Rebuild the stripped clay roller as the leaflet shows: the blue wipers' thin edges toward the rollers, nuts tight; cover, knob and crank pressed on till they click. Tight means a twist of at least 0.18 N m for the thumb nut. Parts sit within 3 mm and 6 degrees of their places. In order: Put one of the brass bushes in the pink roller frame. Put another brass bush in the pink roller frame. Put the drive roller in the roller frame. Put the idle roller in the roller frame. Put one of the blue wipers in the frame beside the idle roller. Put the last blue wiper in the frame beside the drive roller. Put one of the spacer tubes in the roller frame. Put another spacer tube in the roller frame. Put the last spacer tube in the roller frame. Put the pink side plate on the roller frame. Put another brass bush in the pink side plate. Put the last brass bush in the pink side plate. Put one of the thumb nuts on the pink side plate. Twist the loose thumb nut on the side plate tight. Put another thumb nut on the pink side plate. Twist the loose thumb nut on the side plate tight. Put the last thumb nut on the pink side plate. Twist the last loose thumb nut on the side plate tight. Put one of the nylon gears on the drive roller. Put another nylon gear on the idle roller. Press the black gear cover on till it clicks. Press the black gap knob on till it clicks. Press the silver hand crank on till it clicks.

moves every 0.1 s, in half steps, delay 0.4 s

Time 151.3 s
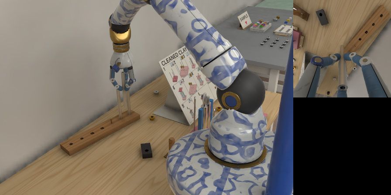C529 R472636528499600501424499565008t500488646i511506646m490505646e503532463

R593476440499506498500
R596476445497506497500
R599476455497506497500
R602476465499506498500
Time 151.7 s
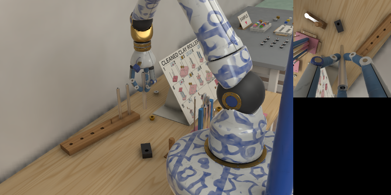C529 R492631514499600501428499569008t500488646i511506646m490505646e516519453

R607476474499506498500
R608478484497506497500
R606478493497506497500
R604480499499506498500
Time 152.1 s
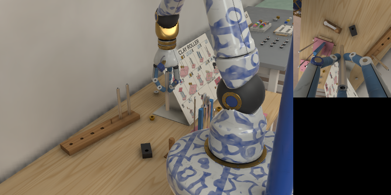C529 R512626502499600500431499572008t500488646i511506646m490505646e532510442

R590488500
R565500501499504498500
R539506503
R518506503
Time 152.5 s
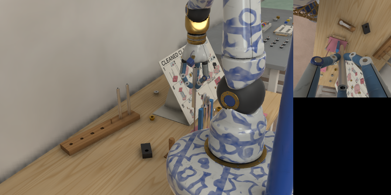C529 R535621498499600500434499575008t500488646i511506646m490505646e545507434

hold
R500500500501500498500
hold
hold
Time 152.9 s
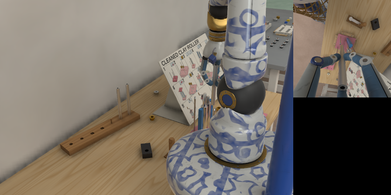C529 R550620497499600500436499577008t500488646i511506646m490505646e549507433

R498504492499500498500
R493508485501500498500
R496506489
R499502496
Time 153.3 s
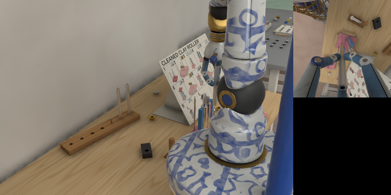C529 R551620497500600500436500577008t500488646i511506646m490505646e548507433

hold
hold
hold
hold
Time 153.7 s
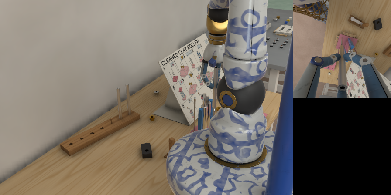C529 R550621495501600501436500577008t500488646i511506646m490505646e549507432

R500502500
R500504500
R500506500
R500508500
R500508500
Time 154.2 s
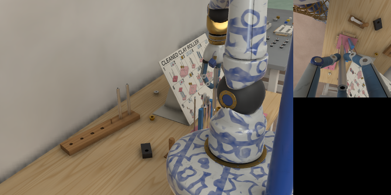C529 R550622495501600501436500577008t500488646i511506646m490505646e549507432

R500506500
R500506500i486491491m515491490
hold
R499502498
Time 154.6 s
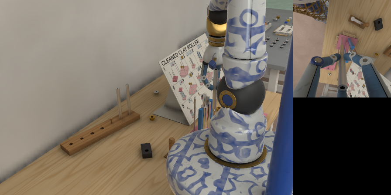C529 R550623495501600501436500577008t500488646i511506646m490505646e548507433

hold
hold
R501502502i484492491m516491490
R501518502
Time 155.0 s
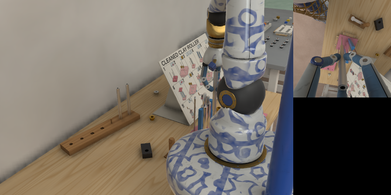C529 R550624495501600501436500577008t500488646i511506646m490505646e547507434

R500534500
R500544500
R500546500
R500548500
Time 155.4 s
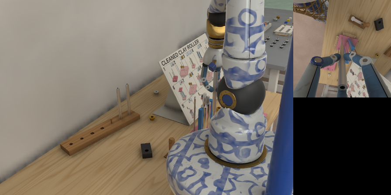C529 R550625495501600501436500577008t500488646i511506646m490505646e547507434

R498552501
R500562500
R500572500
R498576501
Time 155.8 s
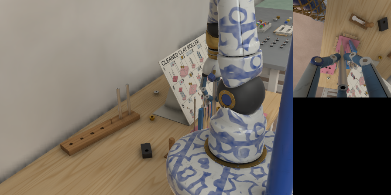C529 R550635495501600501436500577008t500488646i511506646m490505646e541509442

R498572501
R500558500
R500544500500500500500
R500532500
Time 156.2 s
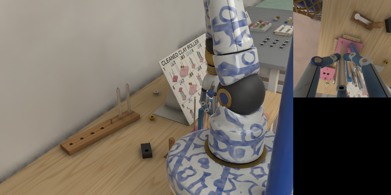C529 R550649495502600500436501577008t500487646i510506646m490504646e536514456

R500522500
R500510500
hold
hold
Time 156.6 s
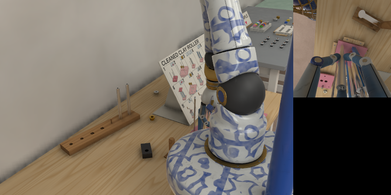C529 R550662495502600500436501577008t500487646i510506646m490504646e537521470

Rt500506497i492496496m509496495
Rt500499500i499500500m501500500
Ri501500500m499500500
Rt500499500i501501500m499501500
Rt500498499i502501499m499501499
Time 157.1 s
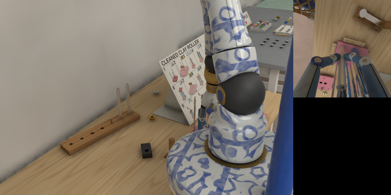C529 R550664495502600500436501577010t500486646i511506646m489505647e539523473

Rt500497499i502501499m498501499
Rt500497500i503502500m497502500
Rm496503500
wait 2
R499478498
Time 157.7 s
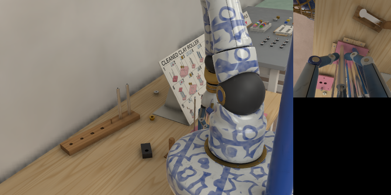C529 R550664495502600500436501577015t500483646i513508646m487506646e539523473

R499454498i501500500
R499444498
R500444500
R501444502498500501500
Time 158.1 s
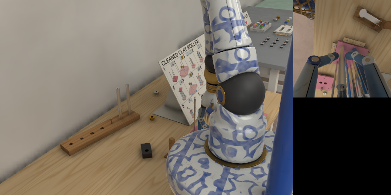C529 R550663495502600500436501577020t500482646i515509646m484509646e539523473

R500442500
R500442500
R500444500
R500442500
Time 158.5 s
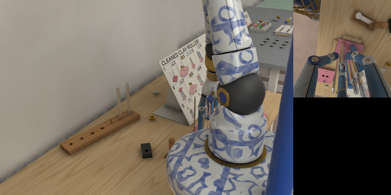C529 R550651495501600501436500577021t500482646i516509646m484509646e536516461

R497440503t500497500i503502500m497502500
R476444516499498498500
R451454532499496498500t500497500
R428476545498494501500
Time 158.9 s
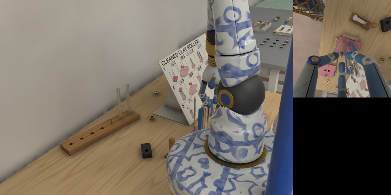C529 R550638495501600500436500577021t500482646i516509646m484509646e538511448

R414496554498492501500
R407508558500492500500
R405512558501492502500
R404512556501492504500
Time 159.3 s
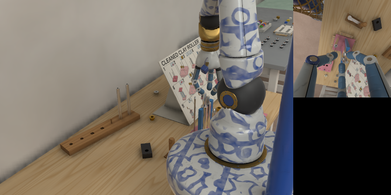C529 R543627500501600500434501576027t500479646i519510646m481510646e541508440

R405512558501492504500e439534542
R405512558501492502500
R405512558501492502500
R405512560501492504500
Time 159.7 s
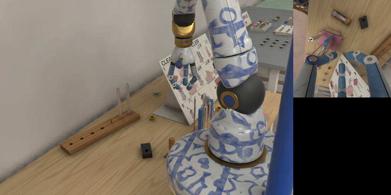C529 R523629512502600499430502571028t500478646i519511646m481511646e529513449

R405512560501492504500
R405512558501492502500
R405512558501490502500
R407514560501492504500
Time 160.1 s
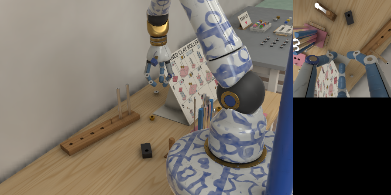C529 R502631525501600499426502567028t500478646i519511646m481511646e516521458

R409516559503492503500
R411522558503492503500
R420532552501494504500
R448542535501496504500
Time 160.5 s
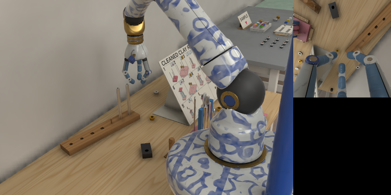C529 R481633538501600499421502562028t500478646i519511646m481511646e506533468

R474542518
R490526507
hold
hold
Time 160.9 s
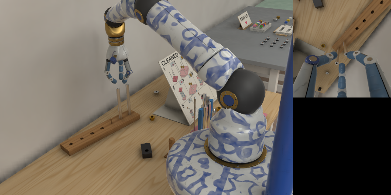C529 R463639549501600499418501558028t500478646i519511646m481511646e498551478

hold
R501520502
R501542502
R499554502
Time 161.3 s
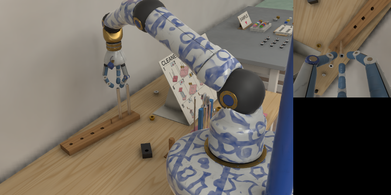C529 R461643550500600499418500557028t500478646i519511646m481511646e497557481

R500558500
R501556502
R501554502
R500544500
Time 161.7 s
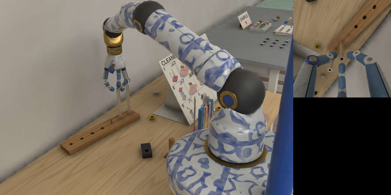C529 R461649550500600499418500557028t500478646i519511646m481511646e497559482

R500530500e492518500
R502514499
R500504500
hold
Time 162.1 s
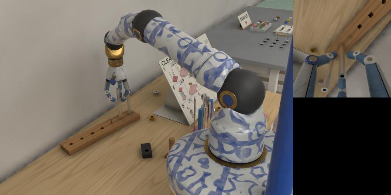C529 R461662551500600499418500557028t500478646i519511646m481511646e495566484

Rt500502500i498499500m502499500
Rt500505500i496498500m504498500
hold
Rt500505500i496498500m504498500
Rt500505500i496498500m504498500
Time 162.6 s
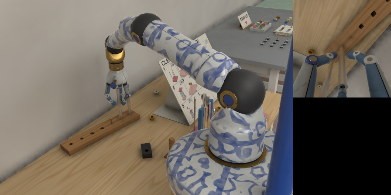C529 R461664551499600500418500557028t500478646i519511646m481511646e494568484

Rt500505500i496498500m504498500
Rt500505500i496498500m504498500
Rt500505500i496498500m504498500
Rt500501500i499499500m501500500
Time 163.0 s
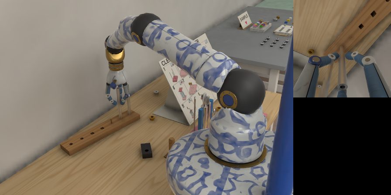C529 R461664551499600500418500557018t500484646i515509646m485508646e494568484

Rt500505497i493496496m506496496
Rt500509494i487492492m512493492
Rt500513493i483490489m516491490
Ri484491490
Ri485491490
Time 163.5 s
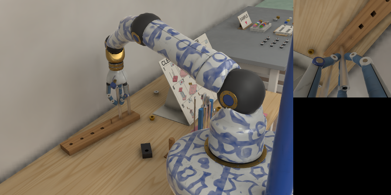C529 R461664551499600500418500557011t500488647i512507647m488507647e494568484

hold
Rt500511494
hold
R500496500
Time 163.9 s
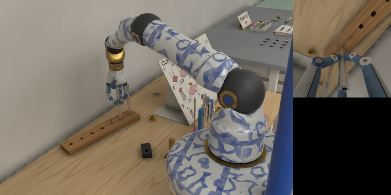C529 R461664551499600500418500557008t500489646i511507646m489506646e494568484

R500482500
R500468500
R500462500
R502460499
R506448498
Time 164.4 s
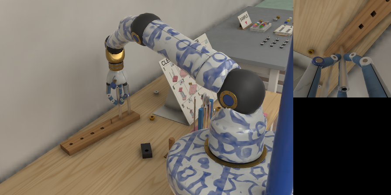C529 R461664551499600500418500557008t500489646i511507646m489506646e494568484

R515436493500498500500
R537428484500496500500
R558428478499496498500
R575438471499496498500
